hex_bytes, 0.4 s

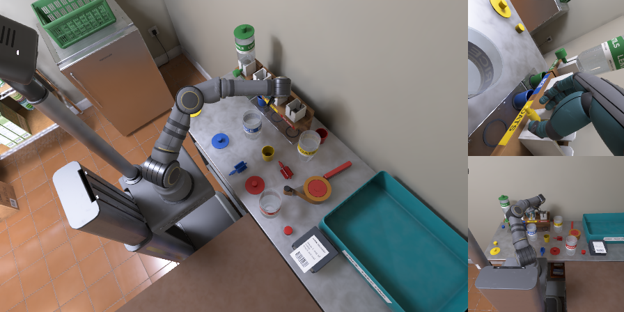R 45 892 712, 19 97 14, -57 0 82, 29, tips 13 19 104, 17 61 105, 3 61 105. Base. Camera 1082, -11 89 45, 99 12 0

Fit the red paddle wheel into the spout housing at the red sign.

94455A86E90E81BC8C9FE800800800800800800800800800800800800
